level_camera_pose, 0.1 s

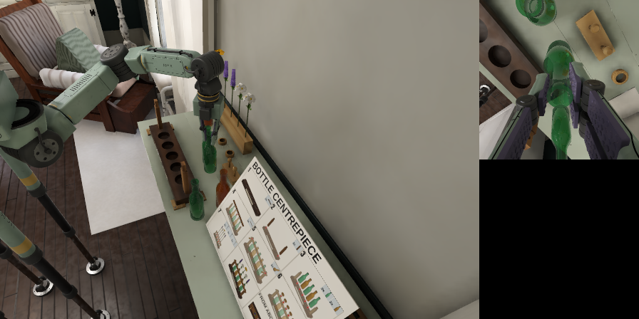R -64 582 695, 0 100 0, 98 0 -19, 21. Base. Camera 781, 4 70 71, 100 -6 0
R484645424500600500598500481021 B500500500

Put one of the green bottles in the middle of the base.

R477642427500600500600500507011
